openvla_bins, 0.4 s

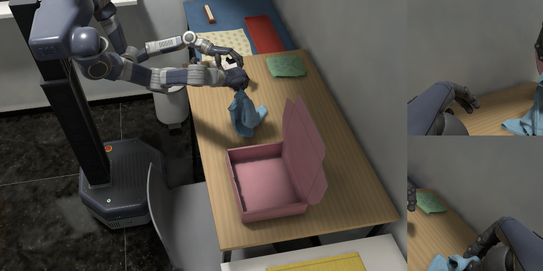R 139 -184 1361, 36 44 82, 81 -59 -4, 0, tips 13 38 125, 24 48 125, 6 52 125, -10 43 56, -22 42 51. L 125 -280 1542, 46 88 10, -81 37 45, 52, tips 15 -13 124, 23 -80 126, 6 -81 126, -10 -40 66, -22 -39 60. Base. Camera 1996, -1 -63 -78

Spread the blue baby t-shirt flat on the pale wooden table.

122 104 93 142 155 115 0 128 128 128 128 128 128 128 128 128 128 128 128 128 128 128 110 118 125 92 96 118 138 128 128 128 128 128 128 128 128 128 128 128 128 128 128 128 128 128 128
